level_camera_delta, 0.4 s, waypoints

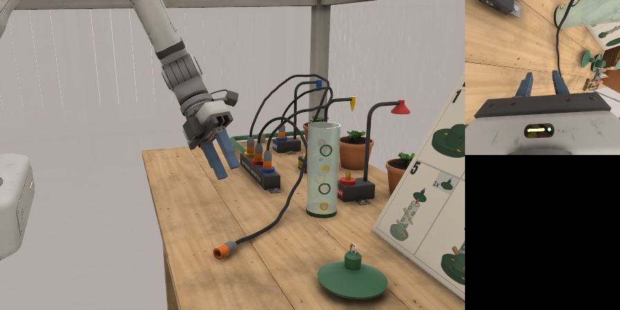R -17 264 830, 40 78 -48, 50 -63 -60, 40. Camera 344, -1 28 96, 100 2 0

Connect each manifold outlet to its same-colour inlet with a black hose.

R503500423471488546500
